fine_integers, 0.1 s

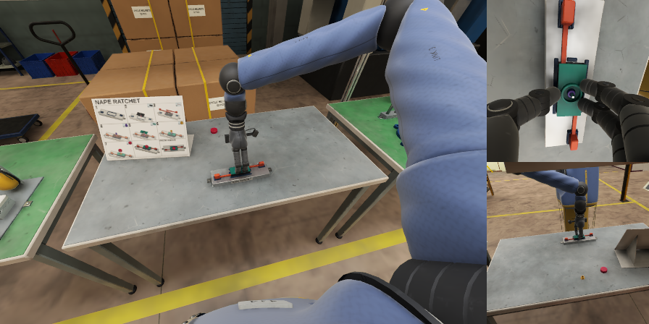R 652 -120 56, -19 1 -98, -98 -2 19, 25, tips 0 -22 175, 15 26 178, -15 26 178. Base. Camera 133 -22 620, 68 -15 -72, -22 -98 0
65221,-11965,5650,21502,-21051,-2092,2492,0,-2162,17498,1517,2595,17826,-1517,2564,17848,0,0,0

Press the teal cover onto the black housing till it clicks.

65128,-11993,5328,21567,-21109,-2016,1019,0,-2012,17515,1517,1962,17644,-1517,1978,17733,15,-1,3
